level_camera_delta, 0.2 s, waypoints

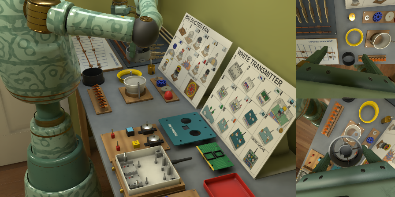R -59 623 1494, -18 98 8, 47 1 88, 94. L -139 635 1765, 1 100 0, 6 0 -100, 108. Base. Camera 859, -2 49 87, 100 3 0

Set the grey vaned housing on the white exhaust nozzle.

R500500499500500500494 L500499499500500500500 B498531500
